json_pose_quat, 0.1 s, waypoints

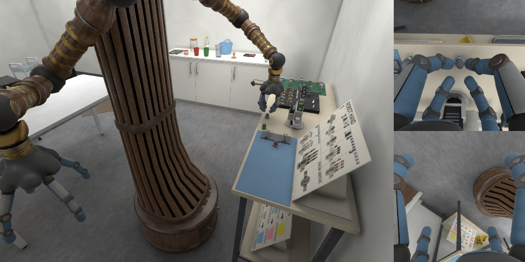R 50 -639 981, 0 0 -100, 0 100 0, 195, tips 0 -110 179, 109 0 179, 0 109 179, -109 0 179. L 479 386 852, -1 0 -100, -73 69 0, 34, tips 0 27 179, 27 0 179, 0 -27 178, -27 0 178. Base. Camera 581 -784 1448, -37 74 -56, 90 43 -3
{"right": {"position": [0.050, -0.639, 0.981], "rotation": [0.000, 0.001, -1.000, 0.001], "gripper": 0.195, "thumb": [0.000, -0.110, 0.179], "index": [0.109, 0.000, 0.179], "middle": [0.000, 0.109, 0.179], "ring": [-0.109, 0.000, 0.179]}, "left": {"position": [0.479, 0.386, 0.852], "rotation": [0.003, 0.394, -0.919, 0.000], "gripper": 0.034, "thumb": [0.000, 0.027, 0.179], "index": [0.027, 0.000, 0.179], "middle": [0.000, -0.027, 0.178], "ring": [-0.027, 0.000, 0.178]}, "base": [0.000, 0.000, 0.000]}

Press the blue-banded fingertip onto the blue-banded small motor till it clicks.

{"right": {"position": [0.050, -0.638, 0.981], "rotation": [0.001, 0.000, -1.000, 0.000]}, "left": {"position": [0.479, 0.386, 0.850], "rotation": [0.002, 0.394, -0.919, 0.000], "middle": [0.000, -0.027, 0.179], "ring": [-0.027, 0.000, 0.179]}, "base": [0.000, 0.000, -0.001]}
